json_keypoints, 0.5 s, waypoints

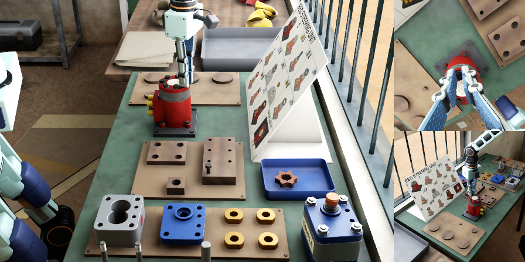R 512 28 968, -1 1 -100, -57 -82 -1, 12. Base. Camera 314 -1096 1527, 16 83 -53, 98 -21 -2
{"arm": {"points": [512.9, 26.7, 1088.4, 521.1, 41.5, 968.6, 502.8, 15.3, 968.3]}, "base": [0.0, 0.0, 0.000]}

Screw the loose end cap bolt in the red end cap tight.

{"arm": {"points": [515.9, 31.0, 1089.0, 513.3, 54.7, 969.1, 518.3, 8.0, 968.9]}, "base": [-0.1, 0.1, 0.000]}
